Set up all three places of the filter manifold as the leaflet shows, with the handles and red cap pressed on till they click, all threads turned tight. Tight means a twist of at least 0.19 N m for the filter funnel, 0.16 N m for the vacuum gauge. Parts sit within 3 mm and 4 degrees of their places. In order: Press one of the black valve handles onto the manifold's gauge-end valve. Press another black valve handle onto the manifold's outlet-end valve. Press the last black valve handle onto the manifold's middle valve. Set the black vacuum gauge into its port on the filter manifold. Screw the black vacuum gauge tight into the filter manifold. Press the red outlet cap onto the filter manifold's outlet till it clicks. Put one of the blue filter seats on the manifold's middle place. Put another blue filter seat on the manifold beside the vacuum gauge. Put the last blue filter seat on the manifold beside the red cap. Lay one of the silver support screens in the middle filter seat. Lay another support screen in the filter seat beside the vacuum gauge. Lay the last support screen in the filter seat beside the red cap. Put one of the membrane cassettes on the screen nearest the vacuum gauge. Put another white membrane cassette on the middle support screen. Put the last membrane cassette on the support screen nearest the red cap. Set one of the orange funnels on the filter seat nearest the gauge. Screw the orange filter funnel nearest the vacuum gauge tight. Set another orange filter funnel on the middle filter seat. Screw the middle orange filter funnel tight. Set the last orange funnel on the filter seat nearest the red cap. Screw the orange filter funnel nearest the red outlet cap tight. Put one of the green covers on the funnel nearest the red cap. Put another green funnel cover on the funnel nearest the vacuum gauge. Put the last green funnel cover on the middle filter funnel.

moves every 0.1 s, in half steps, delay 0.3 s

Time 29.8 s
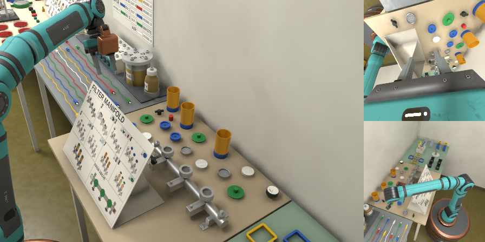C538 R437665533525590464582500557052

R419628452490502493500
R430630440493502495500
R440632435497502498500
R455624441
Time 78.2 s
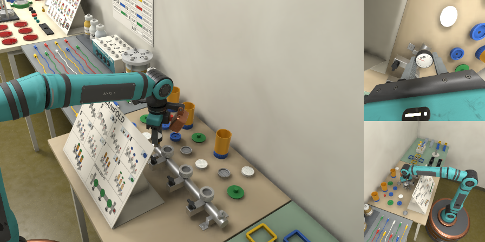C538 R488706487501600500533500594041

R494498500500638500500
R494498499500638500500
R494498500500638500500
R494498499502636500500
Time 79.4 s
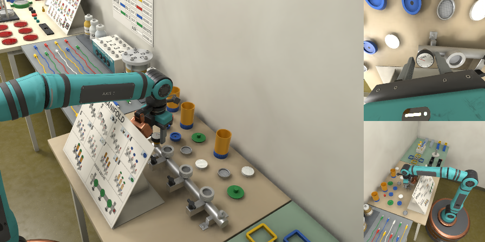C538 R487706488500600500577500436052

R499498498500412500500
R497498500500380500500
R497498499500368500500
R498496499500364500500
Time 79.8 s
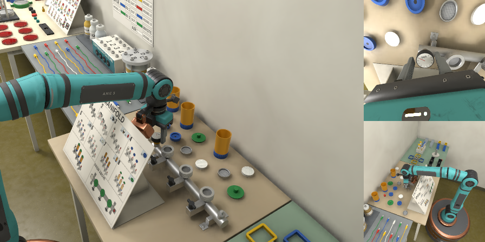C538 R487706488500600500585500447052

R498496498500362500500
R498496498500362498500
R498498499501364498500
R497498498501364498500
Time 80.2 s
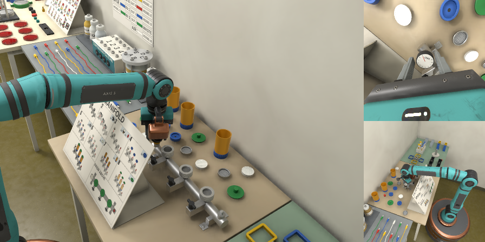C538 R487706488499600500598501521052

R497498497500364500500
R499496498500362500500
R497496499500362500500
R498498499500362500500
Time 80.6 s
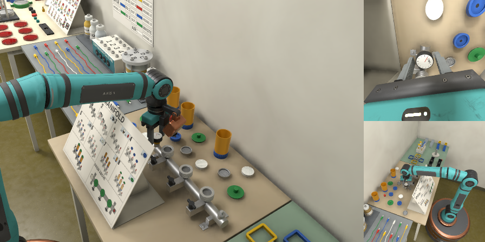C538 R487706488500600500552500585052

R498498498500364500500
R498498498502364500500
R498496499502364501500
R498496499502362501500
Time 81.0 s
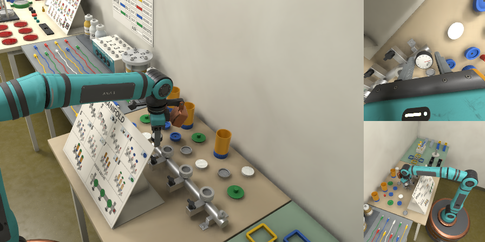C538 R487706488500600499465501594052

R499496499500362500500
R499498498500362500500
R497498499500364500500
R498498498500364500500
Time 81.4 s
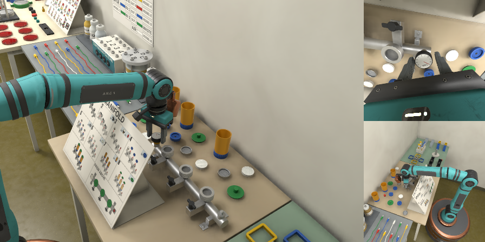C538 R487706488500600500412500548052

R498498498500364500500
R498498498500362500500
R498496499500362500500
R498496499500362500500
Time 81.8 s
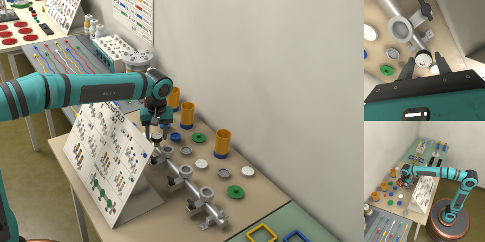C538 R487706488500600500404500470052

R497496500500364500500
R497498499500364500500
R497498499500364500500
R498498498500382500500
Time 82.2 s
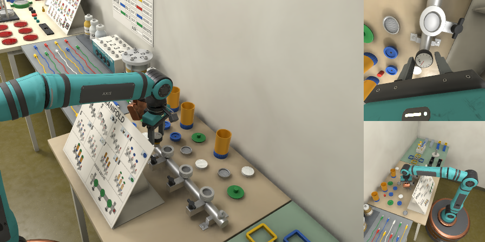C538 R487706488500600500456500410052

R498498498500424500500
hold
hold
hold
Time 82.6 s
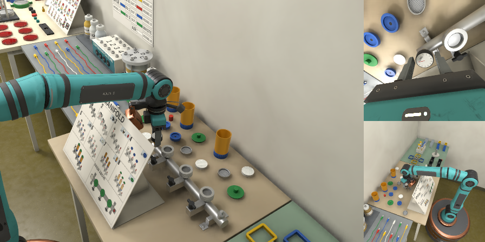C538 R487706488500600500533500405052

hold
R498496499500500500486
hold
hold
hold
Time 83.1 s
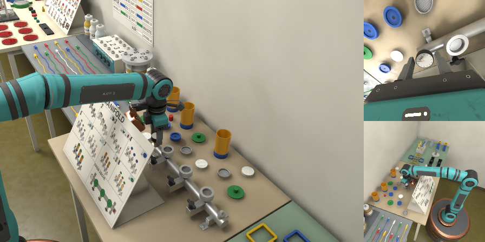C538 R487706488500600500537500407052

R497498501500506500500
R497498501500542500496
R497498501500584500500
R498498499500618500500
R498498500500632500500
